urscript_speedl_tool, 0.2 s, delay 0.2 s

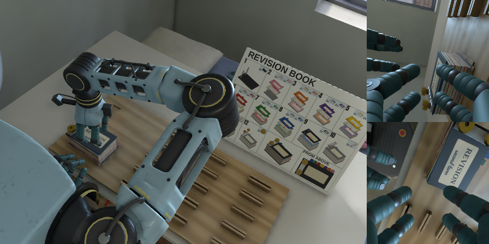R -168 735 555, -1 100 1, 14 -1 99, 34, tips 19 -25 131, 19 25 131, -19 25 131, -19 -25 131. L -211 792 491, 53 10 84, 10 98 -18, 17, tips 19 17 131, 19 -16 131, -19 -16 131, -19 16 131. Base. Camera 897, 7 77 64, 100 -9 0

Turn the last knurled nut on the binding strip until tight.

speedl(in_tool([-0.080, -0.046, -0.028, 0.00, 0.00, 0.00]), a=5) # right
rq_move(178) # right
set_thumb([0.000, 0.000, 0.000]) # right
set_index([0.000, 0.000, 0.000]) # right
set_middle([0.000, 0.000, 0.000]) # right
set_ring([0.000, 0.000, 0.000]) # right
speedl(in_tool([0.002, 0.000, 0.000, 0.00, 0.00, 0.00]), a=5) # left
rq_move(216) # left
set_thumb([0.000, 0.000, 0.000]) # left
set_index([0.000, 0.000, 0.000]) # left
set_middle([0.000, 0.000, 0.000]) # left
set_ring([0.000, 0.000, 0.000]) # left
set_base([0.000, 0.000, 0.00])
